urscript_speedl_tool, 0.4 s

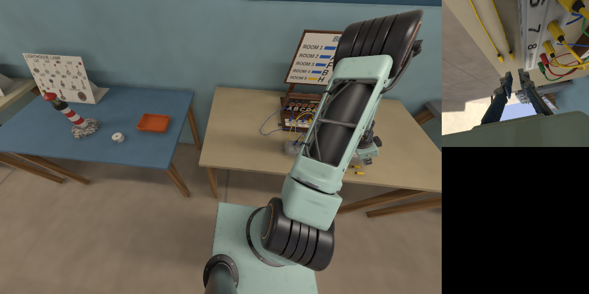R 669 600 323, 68 74 -3, 5 0 100, 19. Base. Camera 687, 0 84 55, 100 0 0

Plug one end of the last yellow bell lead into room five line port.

speedl(in_tool([0.008, -0.012, 0.025, -0.10, -0.01, 0.19]), a=5)
rq_move(220)
set_base([0.000, 0.000, 0.000])
